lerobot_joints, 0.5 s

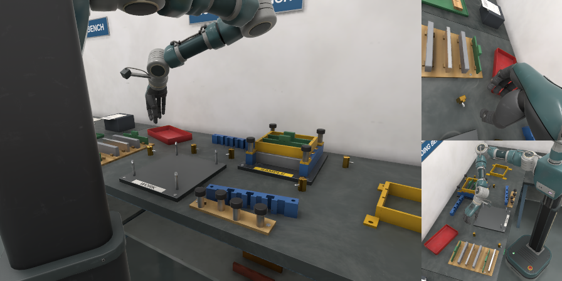R joints 80 74 -106 121 35 -51 74, 482 -264 148, 1 1 -100, 100 -6 1, 39, tips 15 20 124, 21 73 126, 4 74 125, -12 75 122, -27 76 109. Torso joints 788. Base. Camera -444 -65 347, 86 -40 -30, -43 -90 -3
{"j1.pos": 79.6, "j2.pos": 74.0, "j3.pos": -106.5, "j4.pos": 120.8, "j5.pos": 34.5, "j6.pos": -51.5, "j7.pos": 73.8, "grip.pos": 40, "thumb_x.pos": 14.6, "thumb_y.pos": 20.0, "thumb_z.pos": 124.3, "index_x.pos": 21.0, "index_y.pos": 73.3, "index_z.pos": 125.7, "middle_x.pos": 4.0, "middle_y.pos": 74.0, "middle_z.pos": 125.4, "ring_x.pos": -12.4, "ring_y.pos": 74.6, "ring_z.pos": 121.8, "little_x.pos": -27.4, "little_y.pos": 76.4, "little_z.pos": 109.3, "t1.pos": 788.5, "forward.pos": 0.0, "left.pos": 0.0, "turn_left.pos": 0.0}

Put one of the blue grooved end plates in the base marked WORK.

{"j1.pos": 78.6, "j2.pos": 83.0, "j3.pos": -110.2, "j4.pos": 114.9, "j5.pos": 30.7, "j6.pos": -51.9, "j7.pos": 88.0, "grip.pos": 40, "thumb_x.pos": 14.6, "thumb_y.pos": 19.7, "thumb_z.pos": 124.3, "index_x.pos": 20.9, "index_y.pos": 73.5, "index_z.pos": 125.8, "middle_x.pos": 4.1, "middle_y.pos": 74.2, "middle_z.pos": 125.5, "ring_x.pos": -12.5, "ring_y.pos": 74.0, "ring_z.pos": 121.7, "little_x.pos": -27.3, "little_y.pos": 76.3, "little_z.pos": 109.3, "t1.pos": 787.3, "forward.pos": 0.1, "left.pos": 0.1, "turn_left.pos": 0.0}
